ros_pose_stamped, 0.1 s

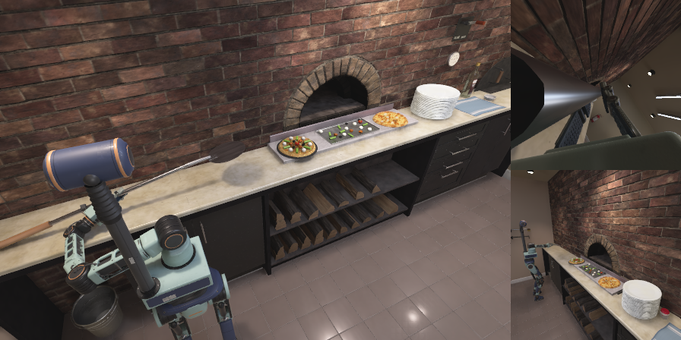R 479 204 103, 44 -86 26, -29 14 95, 21. Base. Camera -812 -78 1030, 75 -27 -60, -38 -92 -5
pose: {position: {x: 0.4792, y: 0.2041, z: 0.1034}, orientation: {x: 0.601, y: 0.084, z: 0.262, w: 0.751}}
gripper: {position: 0.0215}
base: {forward: 0.0000, left: 0.0000, turn_left: 0.000}

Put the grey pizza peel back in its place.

pose: {position: {x: 0.4793, y: 0.2039, z: 0.0779}, orientation: {x: 0.642, y: 0.130, z: 0.208, w: 0.726}}
gripper: {position: 0.0121}
base: {forward: 0.0001, left: 0.0000, turn_left: 0.000}
